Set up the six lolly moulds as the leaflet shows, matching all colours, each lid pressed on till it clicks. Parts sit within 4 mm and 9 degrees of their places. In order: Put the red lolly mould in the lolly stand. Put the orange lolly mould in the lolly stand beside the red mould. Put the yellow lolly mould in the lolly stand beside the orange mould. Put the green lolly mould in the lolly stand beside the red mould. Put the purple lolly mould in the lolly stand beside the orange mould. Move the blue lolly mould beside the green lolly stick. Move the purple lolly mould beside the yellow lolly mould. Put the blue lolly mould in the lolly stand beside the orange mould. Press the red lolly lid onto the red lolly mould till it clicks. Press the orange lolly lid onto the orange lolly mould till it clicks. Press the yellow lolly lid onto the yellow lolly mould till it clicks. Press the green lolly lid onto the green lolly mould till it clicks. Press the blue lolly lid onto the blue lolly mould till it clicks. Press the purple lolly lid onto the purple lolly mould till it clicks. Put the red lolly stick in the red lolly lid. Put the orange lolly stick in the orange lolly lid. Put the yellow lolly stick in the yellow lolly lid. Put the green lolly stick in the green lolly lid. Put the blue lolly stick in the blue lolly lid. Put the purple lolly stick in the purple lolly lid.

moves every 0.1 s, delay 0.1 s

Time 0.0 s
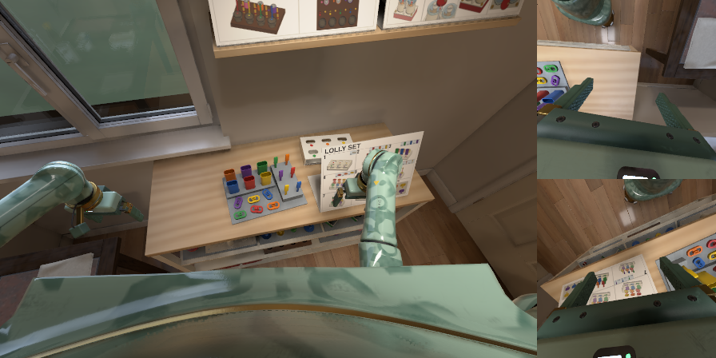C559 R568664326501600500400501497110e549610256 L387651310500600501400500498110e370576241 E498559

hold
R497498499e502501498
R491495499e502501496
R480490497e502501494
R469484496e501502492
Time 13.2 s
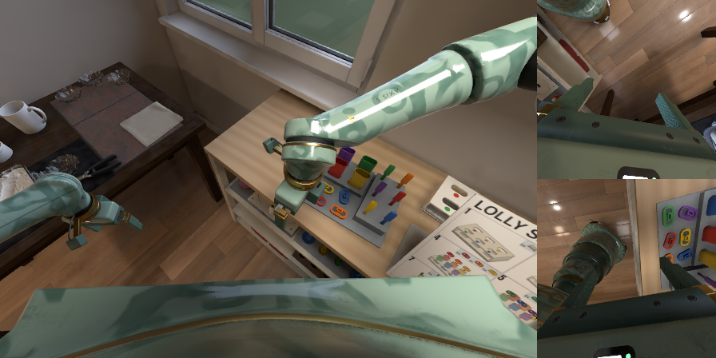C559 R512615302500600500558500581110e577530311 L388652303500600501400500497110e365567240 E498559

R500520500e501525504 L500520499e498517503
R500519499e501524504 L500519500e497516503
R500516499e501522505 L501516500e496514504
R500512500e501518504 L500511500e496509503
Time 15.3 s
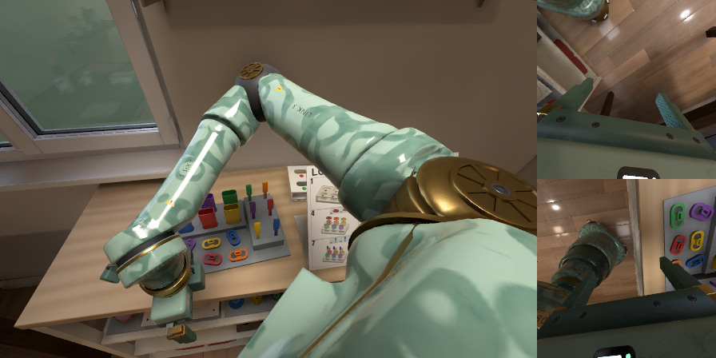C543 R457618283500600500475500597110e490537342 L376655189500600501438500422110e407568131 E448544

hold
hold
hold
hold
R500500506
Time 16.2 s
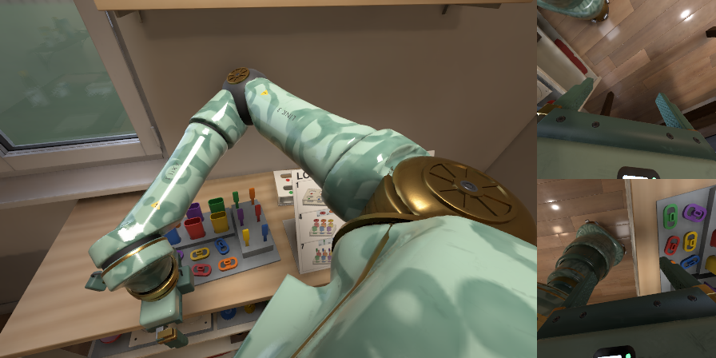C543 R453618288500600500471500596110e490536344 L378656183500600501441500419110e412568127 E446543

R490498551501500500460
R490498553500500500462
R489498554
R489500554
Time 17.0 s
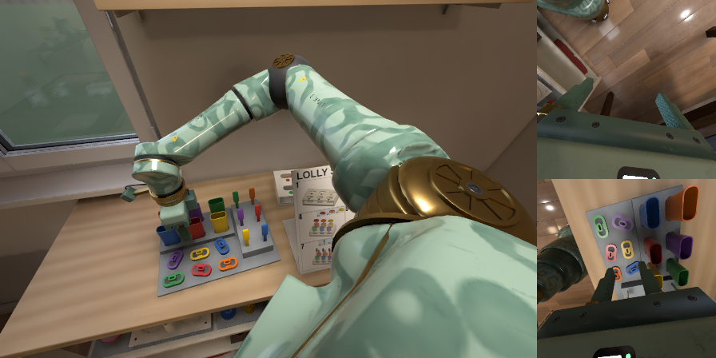C543 R444618332500600500471500596041e508534352 L378656183500600501441500419110e412568127 E446543

R495509525
R498508514
R499506505
hold
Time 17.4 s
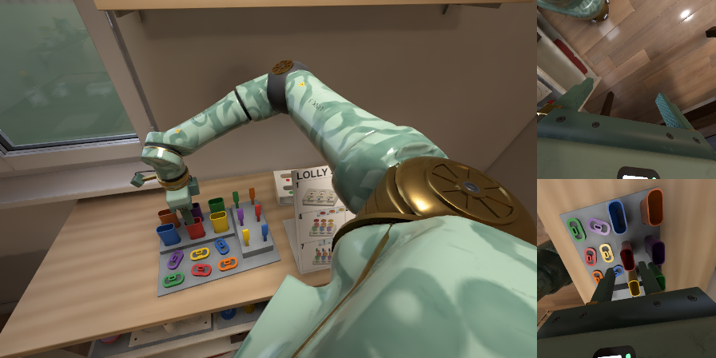C543 R442621344500600500471500596041e507536352 L378656183500600501441500419110e412568127 E446543

R500501500
hold
hold
hold
R500505499
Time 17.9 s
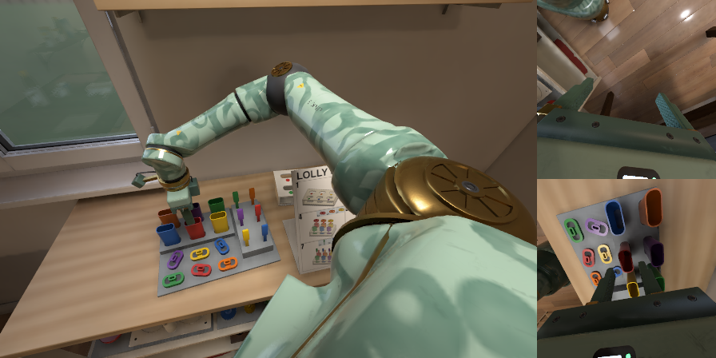C543 R442622345500600501471499596041e507537352 L378656183500600501441500419110e412568127 E446543

R500511499499500500500
R499517500
R498521500499500501500
R499522500
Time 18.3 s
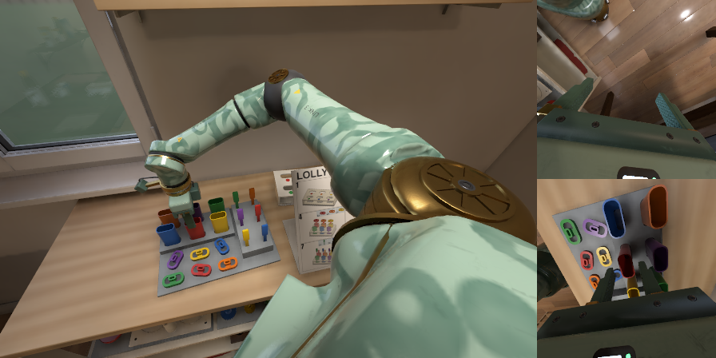C543 R442628345500600499471501596041e506539352 L378656183500600501441500419110e412568127 E446543

R500518500
R500512500
R500507500
hold
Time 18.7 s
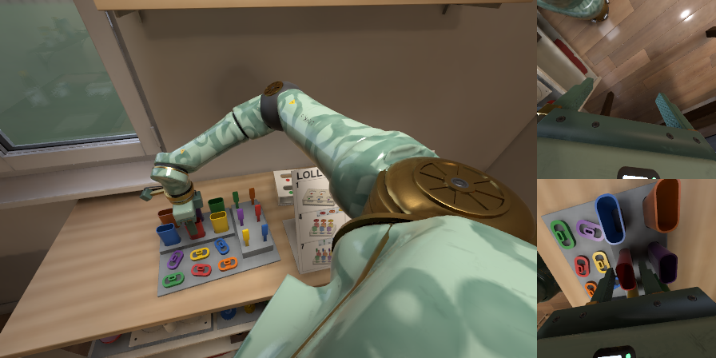C543 R441635345499600499471501596041e505544351 L378656183500600501441500419110e412568127 E446543

hold
R500500499500500500460
R500500500500500500460
R501500500500500500476
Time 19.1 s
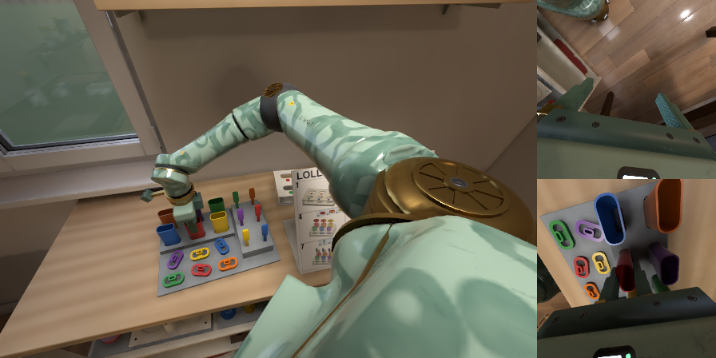C543 R441635345499600499471501596024e504545351 L378656183500600501441500419110e412568127 E446543

hold
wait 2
R500496500
R500491500
R501484500
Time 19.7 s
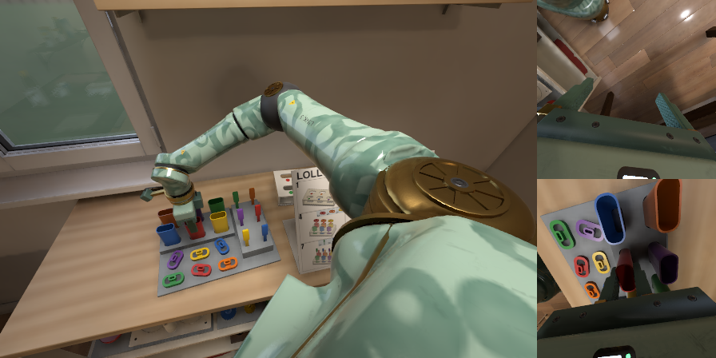C543 R441634345499600499471501596024e505545351 L378656183500600501441500419110e412568127 E446543

R501477500
R501467501
R503457502
R507452504
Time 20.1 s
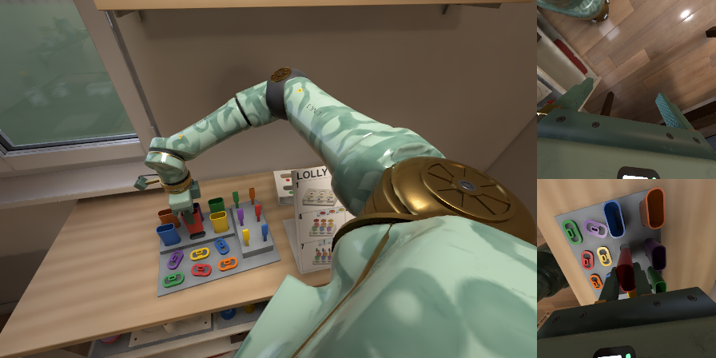C543 R442623345499600499471500596024e507539352 L378656183500600501441500419110e412568127 E446543

R511451508500501500500
R516453513500502499500
R522456518500502499500
R529464523500503499500
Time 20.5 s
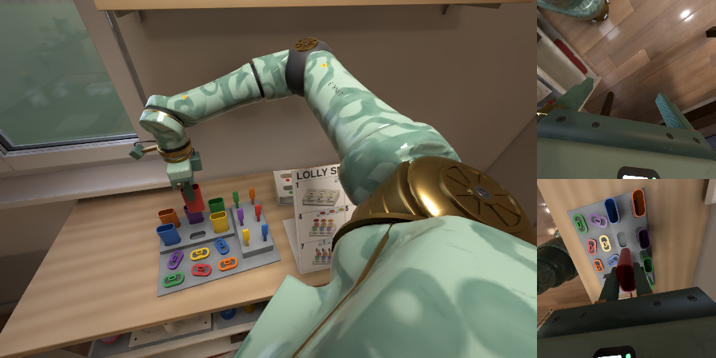C543 R447602349499600499472500596024e515528354 L378656183500600501441500419110e412568127 E446543

R534471528500503499500
R537481531500503499500
R539489533500504499500e534497500
R540496534500504499500e534501499
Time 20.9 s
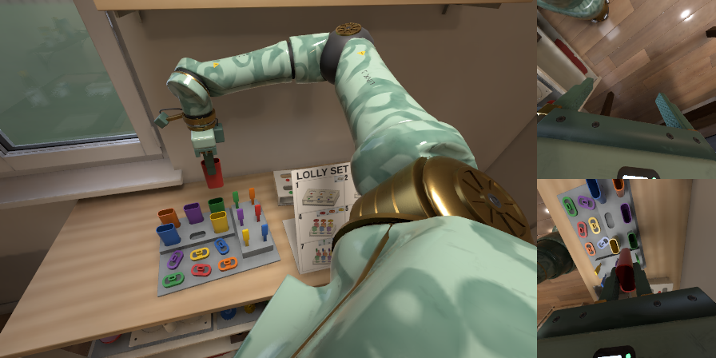C543 R461591362499600500476500597024e531523355 L378656183500600501441500419110e412568127 E446543

R541501534500504499500
R541507534500504499500e530514499
R541510534500504499500e529517498
R540513534501503499500e525515497
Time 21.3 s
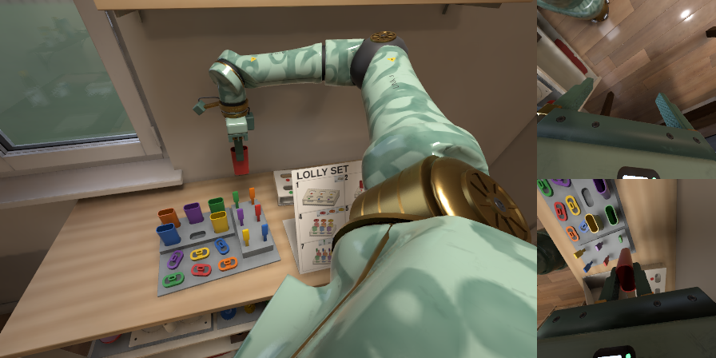C543 R479592376499600499482501598024e545526354 L378655183500600501441500419110e412568127 E446543

R538516533501503499500e521514497
R538518532500503499500e518513497
R537520531500503500500
R537522531
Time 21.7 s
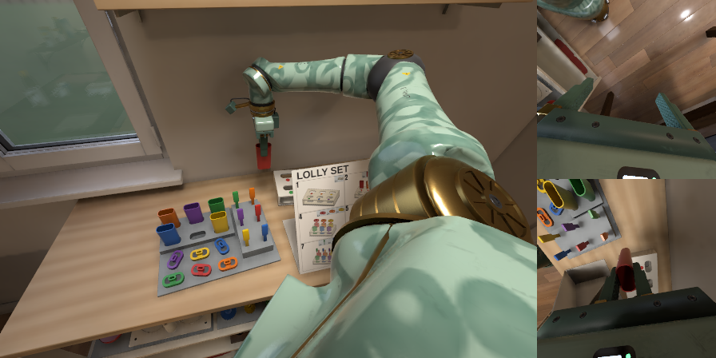C543 R496599390500600499486501599024e555532353 L378655183500600501441500419110e412568127 E446543

R536524529501502500500
R533526527
R528527524500501499500
R520525517
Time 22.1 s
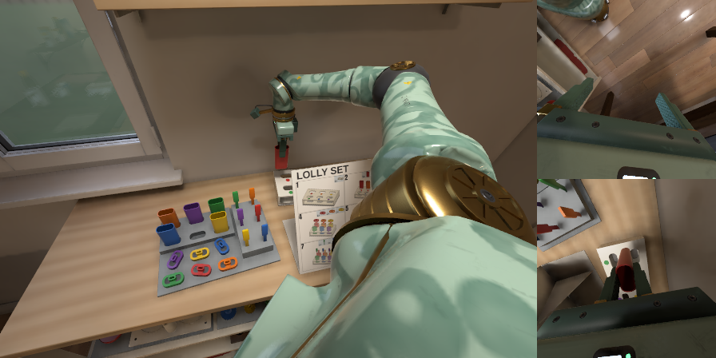C543 R510610402500600499489501599024e559536352 L378655183500600501441500419110e411568127 E446543

R511520509501500500500
R504513504
R502508501
hold
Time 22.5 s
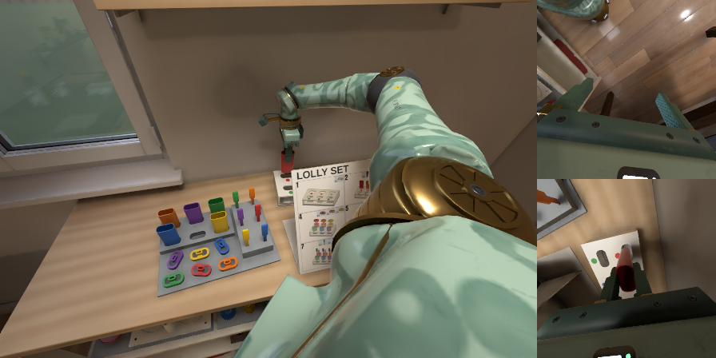C543 R515618406500600500489500599024e557539352 L378655183500600501441500419110e412568127 E446543

R500501500
hold
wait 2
R501503500
R501507501499500501500
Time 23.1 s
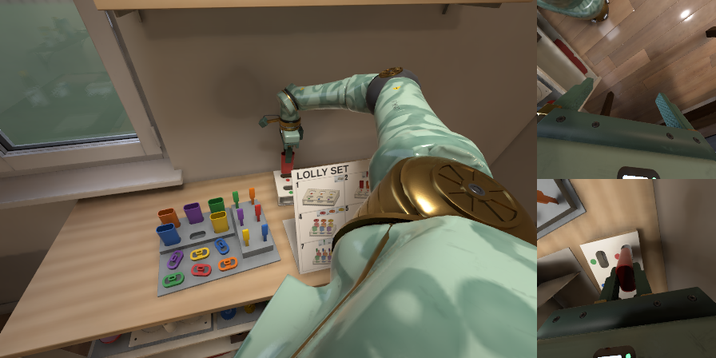C543 R515619406500600500489500599024e556539353 L378656183500600501441500419110e412568127 E446543

R501511501
R500514500
R500518500
R500520500
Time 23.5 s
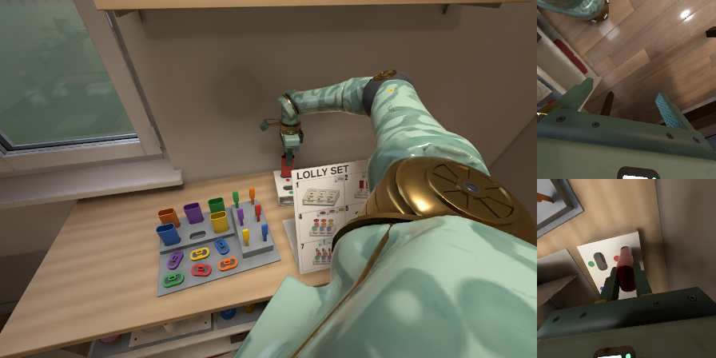C543 R515624406500600499489501599024e555541353 L378655183500600501441500419110e412568127 E446543

R500522500
R499521500
R499515500
R500508499
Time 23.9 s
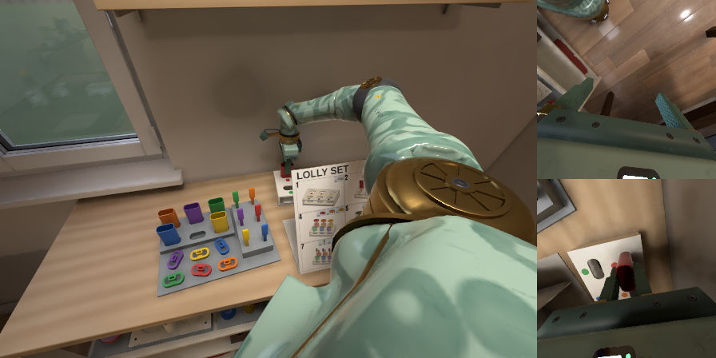C543 R515633407500600499489501599024e551544354 L378655183500600501441500419110e412568127 E446543

R500503499
hold
hold
R500500500500500500518
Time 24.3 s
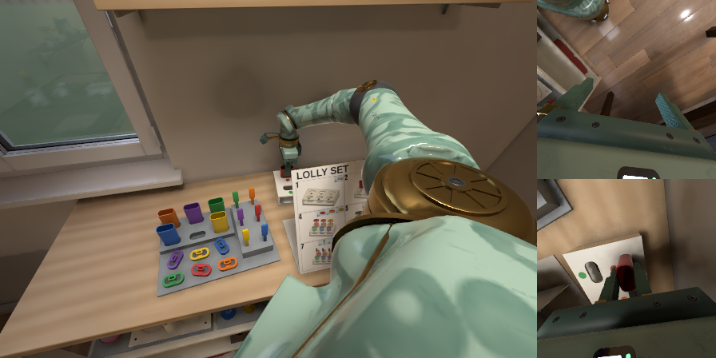C543 R515635407500600500489500599024e550545354 L378656183500600501441500419110e412568127 E446543

hold
hold
hold
R500497500
R500493500
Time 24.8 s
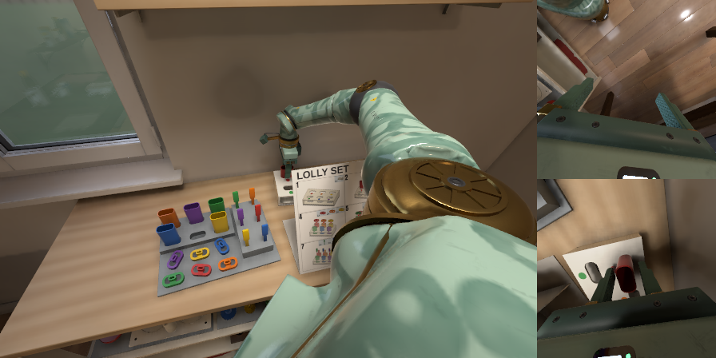C543 R515635407500600500489500599042e550545354 L378656183500600501441500419110e412568127 E446543

R501485500
R501476500
R493470495
R479470487
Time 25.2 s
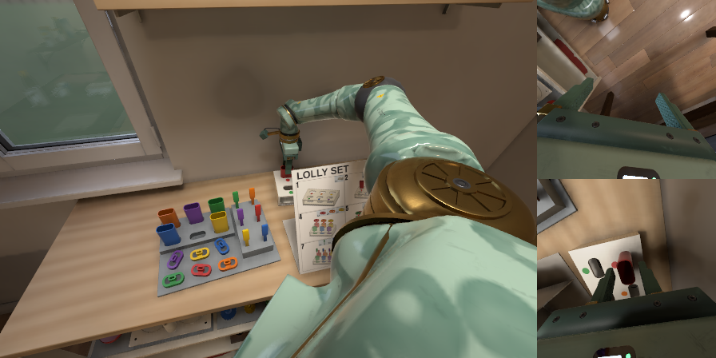C543 R515629407499600500489500599042e553543353 L378656183500600501441500419110e412568127 E446543

R466475480500499500500e497488501
R457483476e488490503
R452488473500498500500e480491505
R451492472500497500500
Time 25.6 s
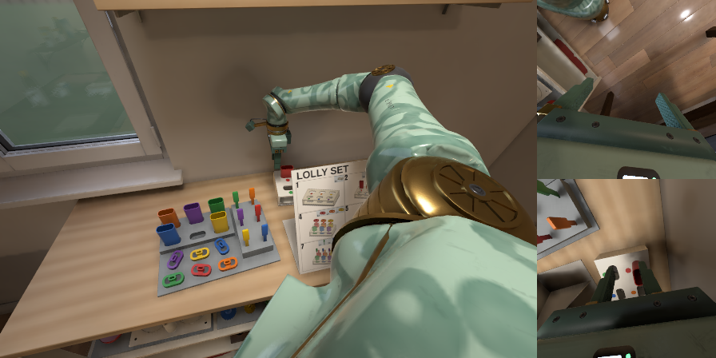C543 R502619399499600500488500599042e552538354 L378656183500600501441500419110e412568127 E446543

R452494473500497500500
R452496472500496500500
R452497472499496501500
R452498473499496501500
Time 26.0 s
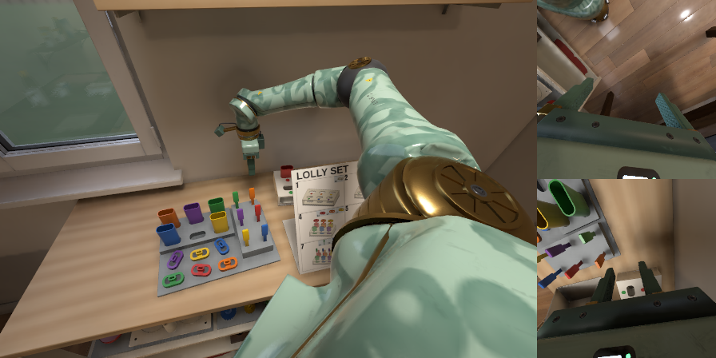C543 R480616387500600500483500599042e540536356 L378656183500600501441500419110e412568127 E446543

R451498473500496501500
R451499472500496500500
R452501472500496500500
R452502472500496501500
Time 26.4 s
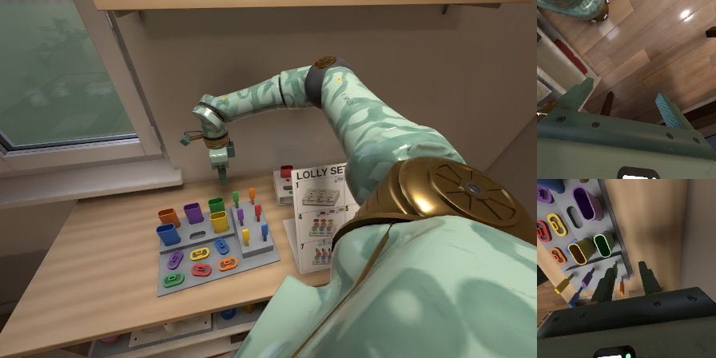C543 R459616376500600499478500597042e524535356 L378656183500600501441500419110e412568127 E446543

R453503473500496501500
R452504473500497501500
R453506473500498501500
R454509474500498501500
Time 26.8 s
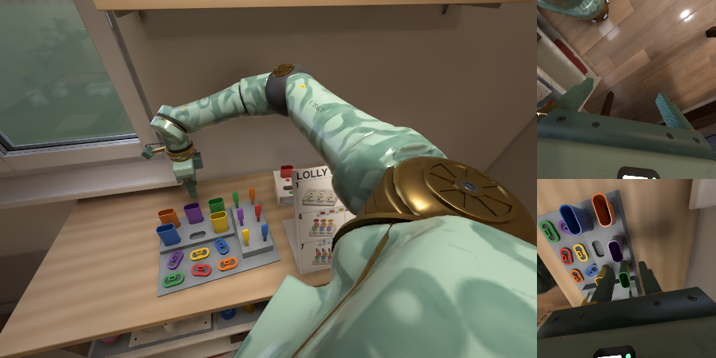C543 R438617364499600499472501596042e505538352 L378656183500600501441500419110e412568127 E446543

R462512478
R474513485
R485512491
R493510496
